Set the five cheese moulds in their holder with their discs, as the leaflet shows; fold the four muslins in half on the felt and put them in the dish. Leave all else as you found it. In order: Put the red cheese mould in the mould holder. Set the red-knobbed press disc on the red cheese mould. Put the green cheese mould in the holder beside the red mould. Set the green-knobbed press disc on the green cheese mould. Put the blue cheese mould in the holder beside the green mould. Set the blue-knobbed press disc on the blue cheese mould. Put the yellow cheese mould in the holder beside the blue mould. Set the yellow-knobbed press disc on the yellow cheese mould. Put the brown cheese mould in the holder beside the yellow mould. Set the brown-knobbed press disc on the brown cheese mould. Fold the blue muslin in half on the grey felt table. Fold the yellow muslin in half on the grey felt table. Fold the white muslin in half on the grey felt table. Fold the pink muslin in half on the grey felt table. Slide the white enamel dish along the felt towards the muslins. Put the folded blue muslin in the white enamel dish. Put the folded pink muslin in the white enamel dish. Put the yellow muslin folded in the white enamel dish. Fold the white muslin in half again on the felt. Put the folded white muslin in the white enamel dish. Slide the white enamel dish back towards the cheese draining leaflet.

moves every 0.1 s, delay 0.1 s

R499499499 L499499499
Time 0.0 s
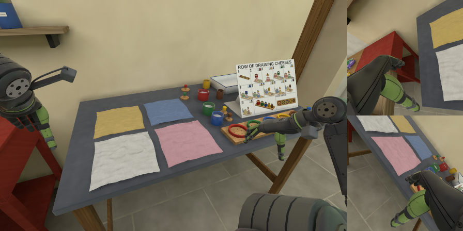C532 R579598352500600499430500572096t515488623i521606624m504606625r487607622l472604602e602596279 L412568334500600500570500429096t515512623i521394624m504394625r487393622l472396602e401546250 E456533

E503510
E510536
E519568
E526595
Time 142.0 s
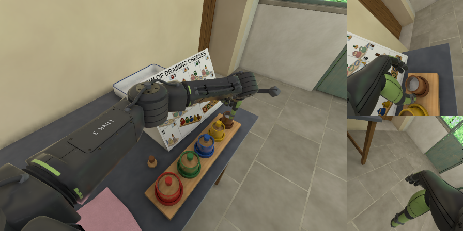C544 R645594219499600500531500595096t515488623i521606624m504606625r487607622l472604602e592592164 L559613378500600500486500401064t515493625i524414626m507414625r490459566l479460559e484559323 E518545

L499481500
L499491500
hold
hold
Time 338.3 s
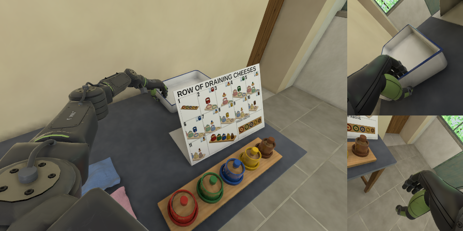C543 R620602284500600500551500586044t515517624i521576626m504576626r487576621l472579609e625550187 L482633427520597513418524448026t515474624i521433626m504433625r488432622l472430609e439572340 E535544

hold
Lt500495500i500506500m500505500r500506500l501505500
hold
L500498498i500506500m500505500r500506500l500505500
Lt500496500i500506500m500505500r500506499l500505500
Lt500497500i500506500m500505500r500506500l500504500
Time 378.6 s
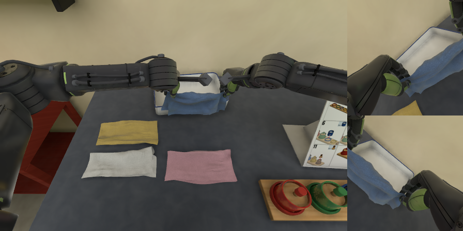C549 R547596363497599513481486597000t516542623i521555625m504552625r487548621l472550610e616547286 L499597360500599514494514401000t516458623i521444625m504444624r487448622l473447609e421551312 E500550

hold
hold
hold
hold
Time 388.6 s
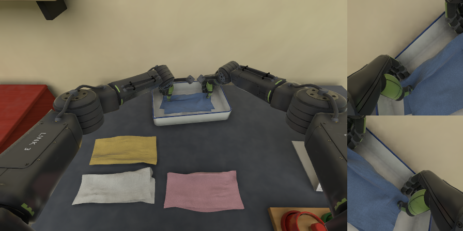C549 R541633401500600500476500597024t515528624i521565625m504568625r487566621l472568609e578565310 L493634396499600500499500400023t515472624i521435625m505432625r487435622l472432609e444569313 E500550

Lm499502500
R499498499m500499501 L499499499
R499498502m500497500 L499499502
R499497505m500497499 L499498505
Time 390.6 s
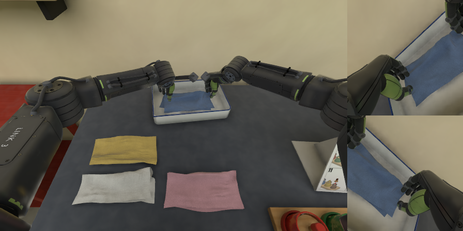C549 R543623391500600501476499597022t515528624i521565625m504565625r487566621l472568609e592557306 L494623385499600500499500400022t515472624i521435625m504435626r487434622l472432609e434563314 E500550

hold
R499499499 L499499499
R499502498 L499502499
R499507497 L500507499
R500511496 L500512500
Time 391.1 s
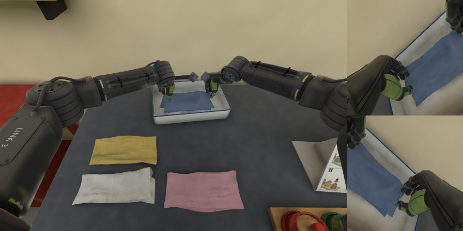C549 R543623391500600500476500597022t515528624i521565625m504565625r487566621l472568609e592557306 L494624386499600500499500400022t515472624i521435625m504435626r487434622l472432609e434563314 E500550

R501515496 L500515500
R501517495 L499516500
R500516495 L500516500
R499512496 L499513500
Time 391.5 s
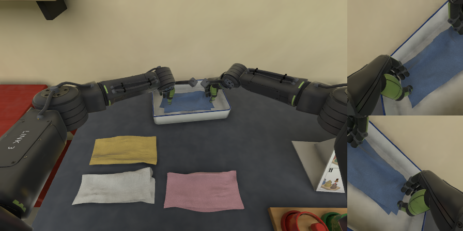C549 R543630390500600500476500597022t515528624i521565625m504565625r487566621l472568609e592561305 L494630386499600500499500400022t515472624i521435625m504435626r487434622l472432609e435567313 E500550

R499508497 L499509500
R500503498
R500501498
hold
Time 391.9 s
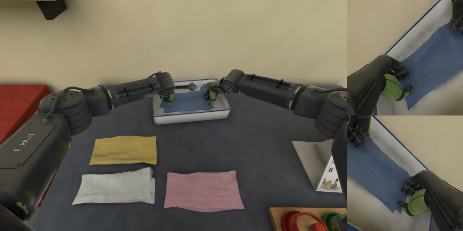C549 R543634389500600500476500597022t515528624i521565625m504565625r487566621l472568609e592563305 L494635386499600500499500400022t515472624i521435625m504435626r487434622l472432609e437569313 E500550

hold
R499499499 L499500499
R499500499 L499501499
hold
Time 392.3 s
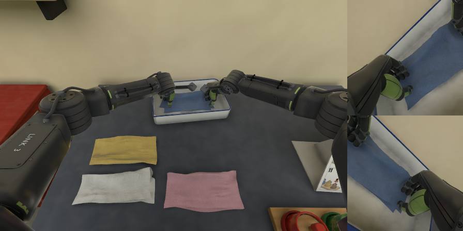C549 R543634389500600500476500597022t515528624i521565625m504565625r487566621l472568609e592563305 L494635387499600500499500400022t515472624i521435625m504435626r487434622l472432609e437569313 E500550

R499500499 L500501499
hold
hold
R499499498
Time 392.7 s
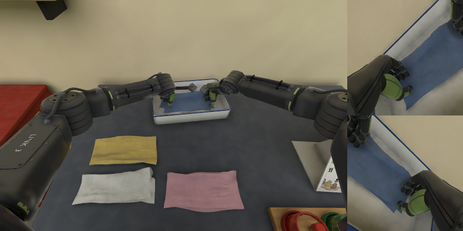C549 R543635389500600500476500597022t515528624i521565625m504565625r487566621l472568609e592563305 L495636386499600500499500400022t515472624i521435625m504435626r487434622l472432609e437570313 E500550

hold
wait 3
L498499499
hold
L499499499
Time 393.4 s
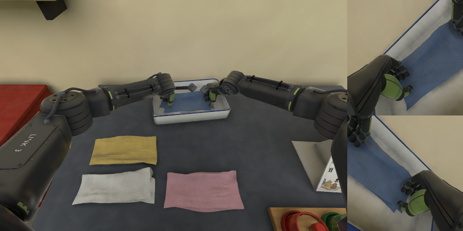C549 R543635389500600500476500597022t515528624i521565625m504565625r487566621l472568609e592563305 L494636387499600500499500400022t515472624i521435625m504435626r487434622l472432609e437570313 E500550

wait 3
R499499499 L499500499
R499500499
L499500499
R500500499
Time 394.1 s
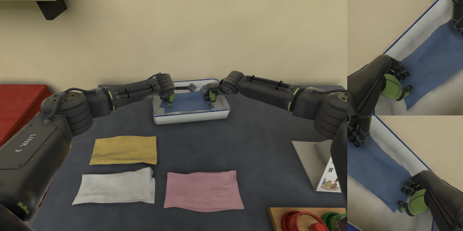C549 R543635389500600501476500597022t515528624i521565625m504565625r487566621l472568609e592564305 L494636387499600500499500400022t515472624i521435625m504435626r487434622l472432609e437570313 E500550

hold
Lm499499500
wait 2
R499500498500501500500t499501500 L499500500t500499500
R498500498500502500500 L499500501500501500500
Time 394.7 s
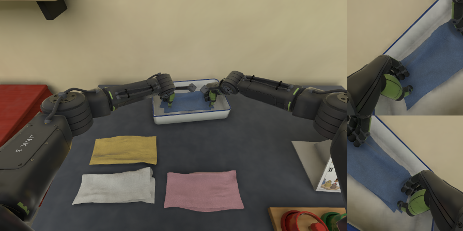C549 R543635389500600500476500597022t515528624i521565625m504565625r487566621l472568609e592564305 L494636387499600500499500400022t515472624i521435625m504435625r487434622l472432609e437570313 E500550

R498500498500503500500 L498500503500503500500
R497500498500504500500 L497500504500504500500
R497500497500504500500e497498502 L497500504501504500500
R497499497500504500500t501499500 L497499504501504500500i499500500m501499499
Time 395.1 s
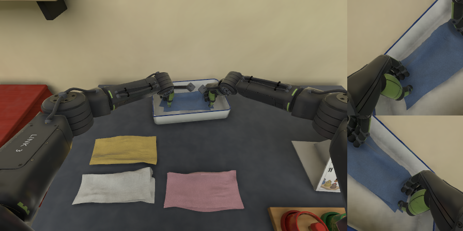C549 R543635389500600500481500598021t514529624i521565625m504565625r487566621l472568609e591564305 L494636389499600500495500400022t515471624i521435625m504435625r487434622l472432609e437570313 E500550

L497499503500503500500
R498500498500502500500 L497500503500502500500t500501500m501500500
Lm500500501
Li501500500
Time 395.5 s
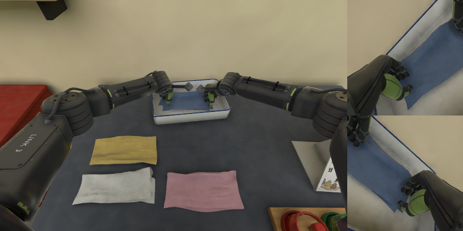C549 R542635388500600500485500599021t515529624i521565625m504565625r487566621l472568609e591563306 L493636390499600500491500400022t515472624i520435625m505434625r487434622l472432609e437570313 E500550

Rt501498501
Lt500500501
hold
R499498499 L500496498m500501500
R499495499 L499490498t500501500e498493502
R499491499 L499488499501502499500
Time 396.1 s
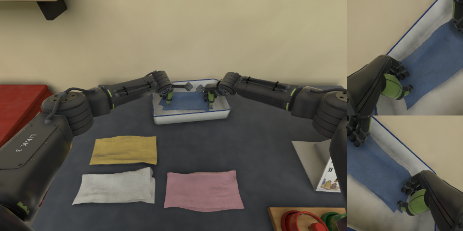C549 R542635388500600500485500599022t515528625i521565625m504565625r487566621l472568609e591563306 L493636390499600500491500400022t515471625i521435625m504434625r487434622l472432609e437570313 E500550

R500487498t500500499 L498491497503504499500
R501484497 L498495495505506499500
R501485496501501500500 L496497493506506498500m500499500
R502486495t499501500 L496499491506507498500
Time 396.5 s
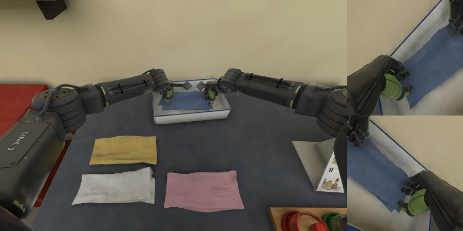C549 R542631387500600500485500599023t516528624i521565625m504565625r487566621l472568609e593561305 L493632389500600504486504401022t515472625i521435625m504435625r487434622l472432609e433567313 E500550

R503487493500501500500 L496499490505507498500
R504487492 L495499490505507499500
R503488491 L495499490506507499500
R502489491e506492497 L495499490506507498500
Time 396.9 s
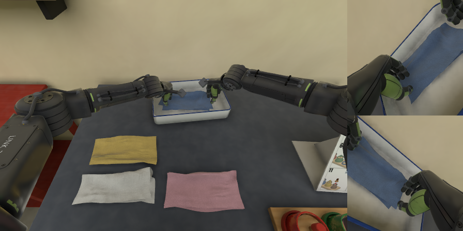C549 R544625385500600501486499599022t515528624i521565625m504565625r487566621l472568609e596558303 L491632386503599512476513404023t515472625i521435625m504434625r487434622l472432609e424569311 E500550

R502489490 L496499491505507498500
R502489490 L497499493505506498500
R501490489 L498500495505506499500
R500491490 L498504497503504499500
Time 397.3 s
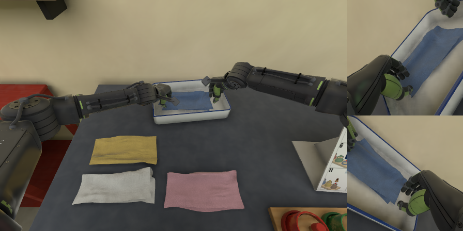C549 R545621381500600501487499599022t515529624i521565625m504565625r487566621l472568609e600555301 L490632383507598520467521408023t515472625i521435625m504434625r487434622l472432609e417570308 E500550

R501493492 L499509498e501504499
R500495495 L499509499501501500500e503503500
L500505499
L499502499500500500500
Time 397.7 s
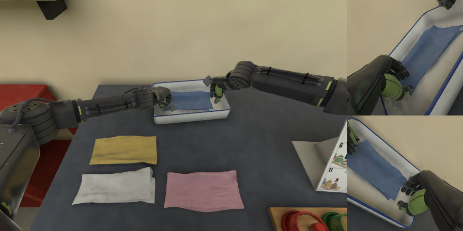C549 R545618378500600501486499599022t515529624i521565625m504565625r487566621l472568609e602554300 L490635383509597523463525410023t515472625i521435625m504434625r487434622l472432609e416572307 E500550

hold
hold
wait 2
R499500500
hold
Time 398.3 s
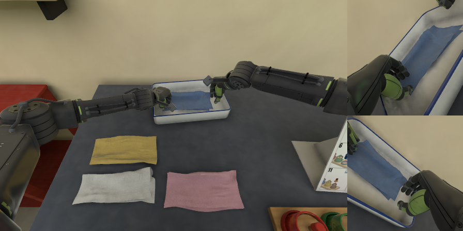C549 R545618379500600501486499599022t515529624i521565625m504565625r487566621l472568609e602554300 L490635383509597523463525410022t515471624i521435625m504434625r487434622l472432609e416572307 E500550

hold
R500499499
L499501500t500501500
L498501501
L497501503
L496500504
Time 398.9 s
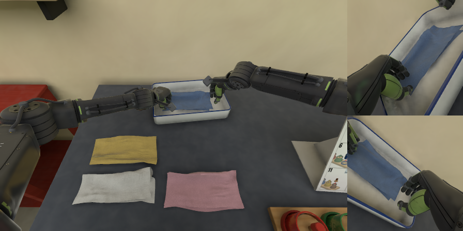C549 R545619379500600501486499599022t515529624i521565625m504565625r487566621l472568609e602554300 L490635383509597523463524410022t515472624i521435625m504434625r487434622l472432609e416572307 E500550

L496500504
L496500504t499501500
L496500504
L496500505
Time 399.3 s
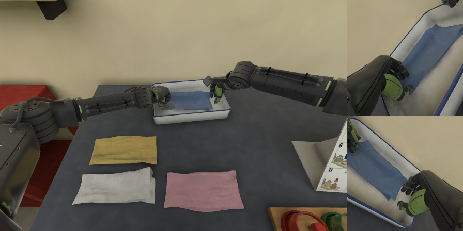C549 R545619379500600500486500599022t515529624i521565625m504565625r487566621l472568609e602554300 L488635385509597523463524410022t516471624i521435625m504434625r487434622l472432609e417572307 E500550

L496500505
L496500504
L496500504t498501500
L496500505
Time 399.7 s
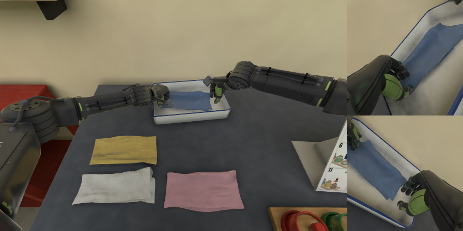C549 R545619379500600501486499599022t515529624i521565625m504565625r487566621l472568609e602554300 L487635387509597523463524410022t516471624i521435625m504434625r487434622l472432609e417571308 E500550

L497500504
L498500503t499502501
hold
hold
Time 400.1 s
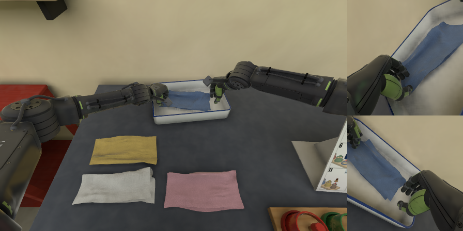C549 R545619379500600501486499599022t515529624i521565625m504565625r487566621l472568609e602554300 L486635389509597523463524410022t515472624i521435625m504434625r487434622l472432609e418571308 E500550

hold
L498500500
L498500501
L498500503
L499500503
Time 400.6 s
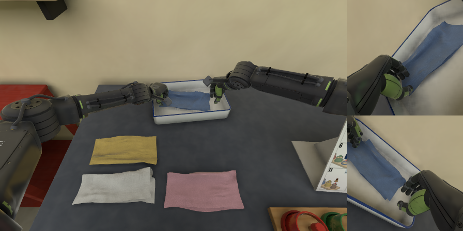C549 R545619379500600501486500599022t515529624i521565625m504565625r487566621l472568609e602554300 L486635390509597523463524410023t515472625i521435625m504434625r487434622l472432609e418571308 E500550

L499500504t499501500
L499500504
L498501503
L499501501t499500500
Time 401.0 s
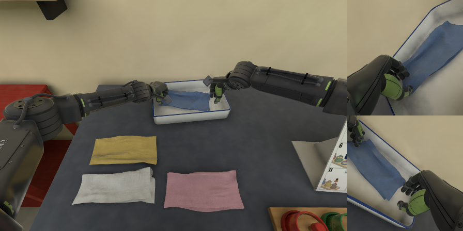C549 R545619379500600501486500599022t515529624i521565625m504565625r487566621l472568609e602554300 L486635392509597523463524410023t515473625i521435625m504434625r487434622l472432609e419570309 E500550

L499500500
hold
hold
hold
L500501500497500501500
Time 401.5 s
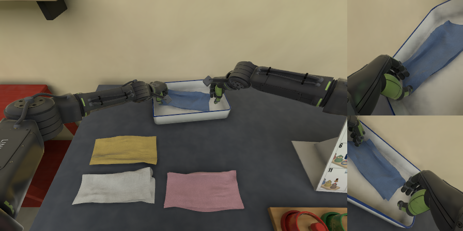C549 R545619379500600501486500599022t515529624i521565625m504565625r487566621l472568609e602554300 L485635392509597523463524410023t515472625i521435625m504434625r487434622l472432609e420570309 E500550

L500502500494500503500
L500502501490500505500t500500499
L500502502488500505500
L500502502490500504500t500501500
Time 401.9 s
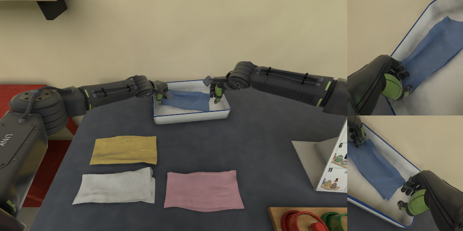C549 R545619379500600501486499599022t515529624i521565625m504565625r487566621l472568609e602554300 L485636393504599512462512408021t515471624i521435625m504434625r487434622l472432609e424567311 E500550

L500501501493500503500t500501501e517495505
L500500499496500502500t500502501r500503500l500503500
Lt501497499i499503499m500502499r500506500l500506500
Lt501492498i499505499m500504499l500506500
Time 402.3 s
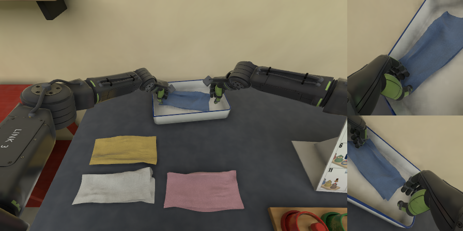C549 R545619379500600500486500599022t515529624i521565625m504565625r487566621l472568609e602554300 L486636393500600502462502408022t515471624i521435625m504434625r487436622l472434609e430564313 E500550

Lt501494498m500503499
Lt500497499i500502500m500501500
L500499498500499500500t500501500r500501500l500501500
L500499496500498500500t499503501i500499500
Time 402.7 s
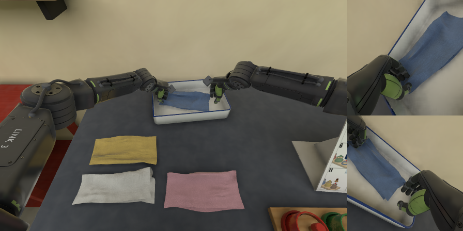C549 R545619378500600501486500599022t515529624i521565625m504565625r487566621l472568609e602554300 L486636393500600502462502408012t516465622i521439624m504438624r487440622l472439609e430564313 E500550

L501499493500497500500
L502499491500496500500t500503502i500499501
L503499489500495500500t500502501r500501500
L503500488500495500500t500502501m500500501l500501500
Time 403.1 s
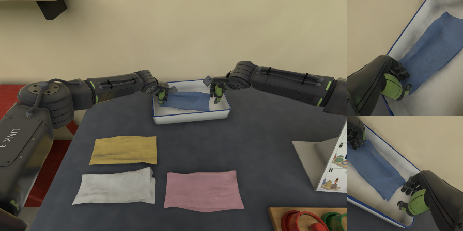C549 R545619378500600501486500599022t515529624i521565625m504565625r487566621l472568609e602554300 L487636390500600502467502406016t515468624i521438625m504437624r487441622l472439609e429563313 E500550

L503500488500494500500t500501500m500501501r500502500l500502500
L503500488500494500500
L503500488500495500500i500501500
L503500488499495500500
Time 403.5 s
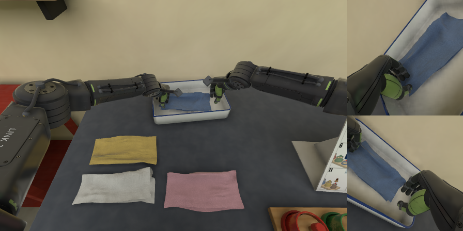C549 R545619379500600501486500599022t515529624i521565625m504565625r487566621l472568609e602554300 L488636386500600503475503403016t515469624i521438625m504438625r487443622l472441609e427562313 E500550

L503500488499494500500
L503500488500494500500
L503500488500494500500e501498500
L503500488500495500500
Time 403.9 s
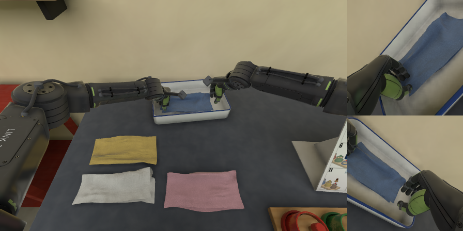C549 R545619379500600500486500599022t515529624i521565625m504565625r487566621l472568609e602554300 L490636381500600502484502401016t515469624i520439625m504438625r487443622l472441609e427562313 E500550

L503500490500495500500
L502500492500496500500
L502500494499497500500
L500500496
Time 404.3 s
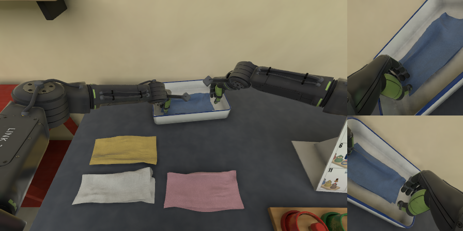C549 R545619379500600501486500599022t515529624i521565625m504565625r487566621l472568609e602554300 L491636378500600503490503401016t515469624i521439625m504438625r487443622l472441609e427562313 E500550

L500500498500500500500
hold
hold
R500495493t500494500i500506500m500506500r500506500l500506500 L499491498
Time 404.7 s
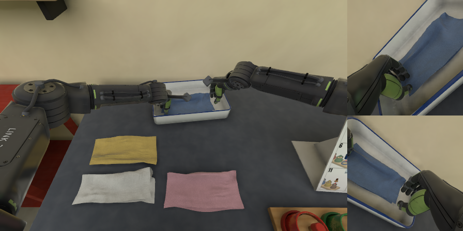C549 R545619379500600501486500599022t515529624i521565625m504565625r487566621l472568609e602554300 L491636377500600502491502400016t515469624i520439625m504439625r487443622l472441609e427562313 E500550

R501493485 L499480498t500503500i501496500m500496500r500495500l500495500
R502493475 L500465497499500500500t500507501i501492500m500492500r500492500l499489500
R502496467 L502458492t500508501i500491500m500491500r500487500l500487500e496475502
R501498464e517497485 L503465485t500506500r500491500l500490500
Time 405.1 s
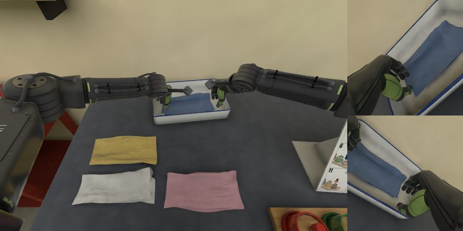C549 R546617371500600501486499599033t515523624i521571625m504571625r487572621l472574609e606553297 L491626376500600501491501400025t515473624i521433625m504433625r487437622l471434609e425558313 E500550

R501499463 L504478476499501500500r500493500l501495500
R500498465 L505489466499501500500i500499500l501498500
R500500464499500500500 L504495458
R500500465 L505497454500501500500
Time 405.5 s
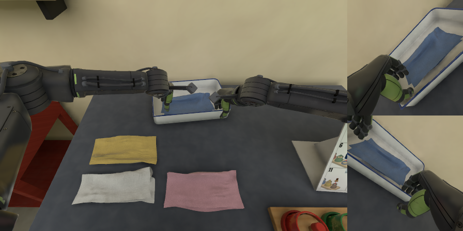C549 R547617356500600501486499599033t515523624i521571625m504571625r487572621l472574609e613553290 L494617365500600501490501401034t515478624i521429625m504429625r487429622l472427609e422550313 E500550

R501501465 L505498454e494499498
R501503465 L505502455499501500500e500498500
R502506466 L505505457
R502509465e508504487 L504508457
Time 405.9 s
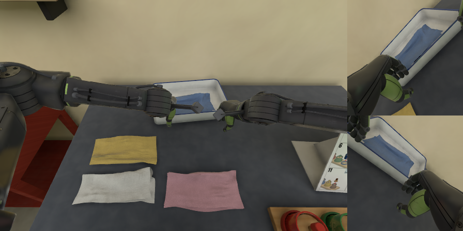C549 R547618341500600501487499599033t515523624i521571625m504571625r487572621l472574609e618554284 L496618346500600501489501401034t515478624i521429625m504429625r487428622l473426609e419550312 E500550

R501509466e507502488 L504509459
R501511467 L504513459
R501513468 L504516460
R501510473 L503513468
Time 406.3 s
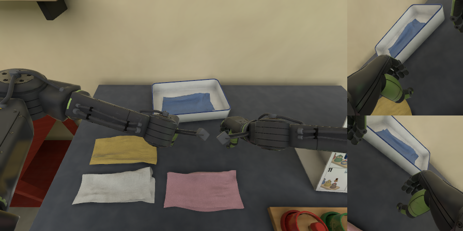C549 R549623327500600501487499599033t515523624i521571625m504571625r487572621l472574609e622556278 L498623328500600501489501401034t515478624i521429625m504429625r487428622l473426609e421554313 E500550

R501507480 L502510476
R500503490 L500505487
hold
hold
